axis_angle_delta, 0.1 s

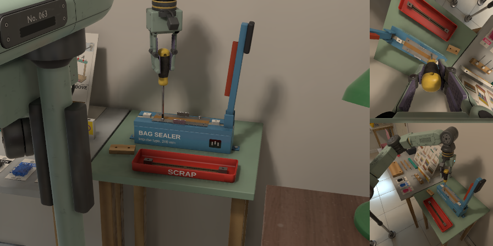R 731 -63 243, 1 0 -100, -62 79 0, 30. Base. Camera -449 -498 642, 87 27 -41, 31 -95 3

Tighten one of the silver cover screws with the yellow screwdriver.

position: -0.1 0.2 -0.3; rotation: 0.00 0.00 -1.00 29.5; gripper: 0.1
